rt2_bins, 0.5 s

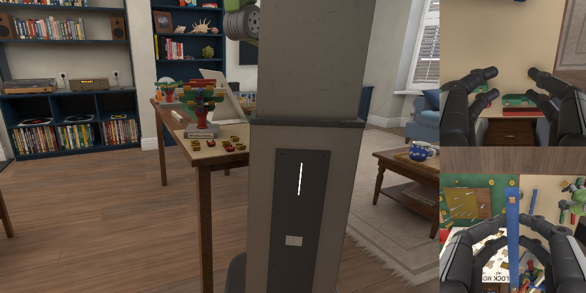R 676 -12 1241, 0 1 -100, -85 -52 0, 13, tips 18 -14 146, 18 15 146, -18 15 146, -18 -14 146. L 451 -131 915, 0 1 -100, 45 -89 -1, 41, tips 18 28 147, 18 -29 147, -18 -28 147, -18 28 147. Base. Camera -827 106 1158, 93 16 -33, 16 -99 -1

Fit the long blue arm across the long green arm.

0 128 127 128 128 128 128 254 128 128 128 128 128 128 128 128 128 128 128 128 119 83 101 129 128 56 172 128 128 128 128 128 128 128 128 128 128 128 128 128 128 128
